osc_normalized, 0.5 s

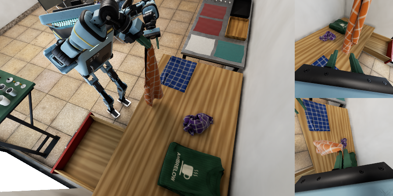R 618 -14 1392, 50 40 -77, 76 23 61, 2. L 484 212 1150, 65 -57 -49, -71 -69 -14, 37. Base. Camera 978 -432 1852, -35 37 -86, 78 62 -5

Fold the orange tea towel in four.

[0.000, -0.003, 0.072, 0.143, 0.117, -0.215, 1.00, 0.000, 0.000, 0.000, 0.000, 0.000, 0.000, 0.33, 0.000, 0.000, 0.000]
